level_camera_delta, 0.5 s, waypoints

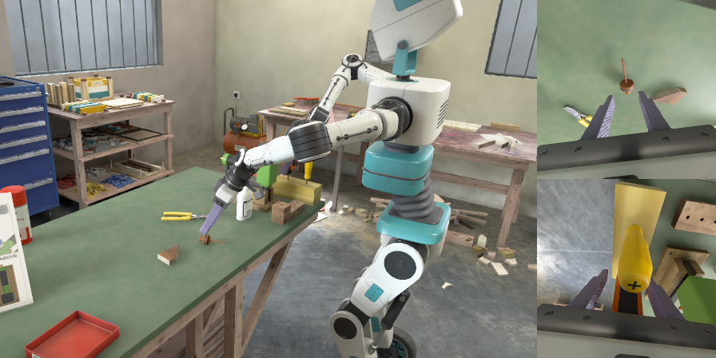R 112 563 1656, -38 90 23, -53 0 -85, 75. L -157 614 1214, -45 89 10, -23 -1 -97, 50. Base. Camera 1429, 2 35 94, 100 -5 0

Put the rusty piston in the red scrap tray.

R501466500 L497535498501500501500 B500500500
